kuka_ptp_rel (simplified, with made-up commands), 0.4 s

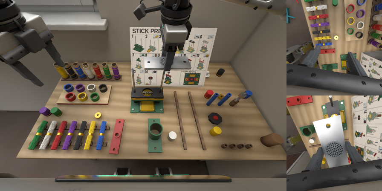R joints 97 27 -86 99 -83 97 -18, 426 -74 288, 0 0 -100, 100 1 0, 57. L joints 88 65 -68 122 -80 108 -51, 351 261 310, 0 0 -100, 94 -34 0, 69. Torso joints 434. Base. Head 0 55. Camera 112 0 536, 57 0 -82, 0 -100 0

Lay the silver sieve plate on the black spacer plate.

R: PTP_REL {A1 -1.76, A2 -9.80, A3 -1.48, A4 -8.54, A5 -2.27, A6 -2.06, A7 1.77}
R: GRIP(39.4)
L: PTP_REL {A1 0.02, A2 -0.06, A3 0.00, A4 0.02, A5 0.01, A6 0.02, A7 0.08}
